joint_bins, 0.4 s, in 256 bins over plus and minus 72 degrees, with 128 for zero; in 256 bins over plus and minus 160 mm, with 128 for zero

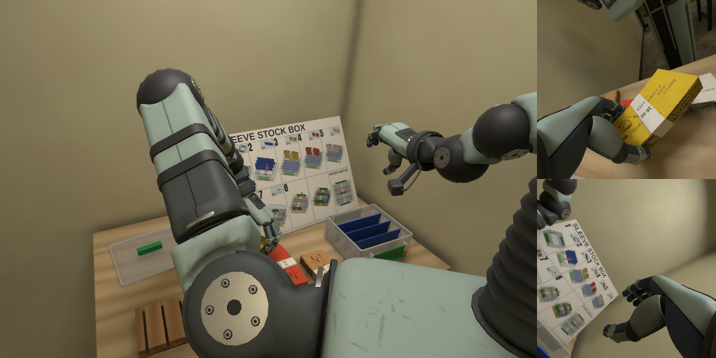R joints 144 12 62 121 40 37 -20, 503 63 308, 61 16 -77, 61 52 60, 53, tips 13 7 105, 18 72 106, 3 72 105, -10 73 102. L joints 131 36 5 89 3 -65 -121, 430 305 81, -17 5 -98, 22 97 1, 56, tips 13 -5 105, 18 -74 105, 3 -74 105, -11 -74 102. Torso joints 643. Base. Camera -138 148 584, 85 19 -49, 24 -97 3

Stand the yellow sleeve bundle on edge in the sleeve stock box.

128 128 128 128 128 128 128 167 128 128 128 128 128 128 128 128 128 128 128 128 131 135 148 130 149 142 175 132 128 128 128 128 128 128 128 128 128 128 128 128 128 128 128 128
